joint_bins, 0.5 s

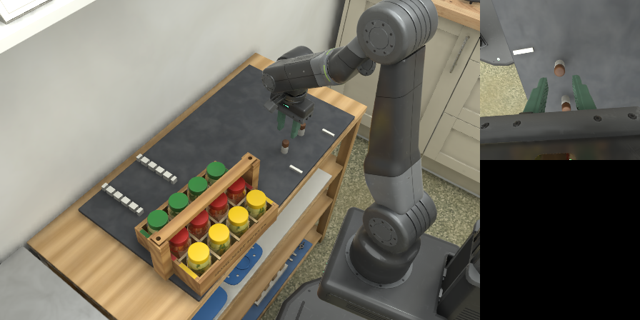R joints 23 26 103 0 51 -97, 396 -217 104, 0 0 -100, 96 -28 0, 35. Torso joints 426. Base. Camera 158 679 1056, 25 -59 -77, -91 -42 3

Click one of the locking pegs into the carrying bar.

128 140 134 128 111 128 81 128 128 128 128
